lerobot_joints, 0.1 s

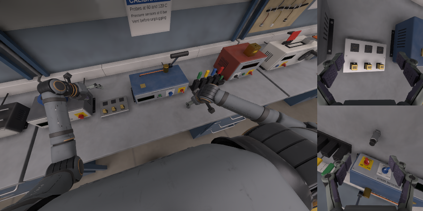R joints -24 66 134 30 -76 26, 415 -347 149, 44 -19 -88, -22 92 -31, 81. L joints 23 16 95 34 -87 -163, 623 227 187, 48 -31 -82, 10 -91 40, 106. Torso joints 878. Camera 119 -22 697, 50 -16 -85, -30 -95 0
{"right_j1.pos": -23.7, "right_j2.pos": 65.7, "right_j3.pos": 134.1, "right_j4.pos": 30.5, "right_j5.pos": -75.9, "right_j6.pos": 25.8, "right_grip.pos": 76, "left_j1.pos": 23.5, "left_j2.pos": 15.6, "left_j3.pos": 94.7, "left_j4.pos": 33.6, "left_j5.pos": -87.0, "left_j6.pos": -162.8, "left_grip.pos": 100, "t1.pos": 877.7}

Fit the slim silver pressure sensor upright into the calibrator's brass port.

{"right_j1.pos": -28.8, "right_j2.pos": 60.9, "right_j3.pos": 134.0, "right_j4.pos": 21.9, "right_j5.pos": -71.8, "right_j6.pos": 37.4, "right_grip.pos": 74, "left_j1.pos": 23.5, "left_j2.pos": 15.6, "left_j3.pos": 94.7, "left_j4.pos": 33.5, "left_j5.pos": -86.9, "left_j6.pos": -162.8, "left_grip.pos": 100, "t1.pos": 877.8}
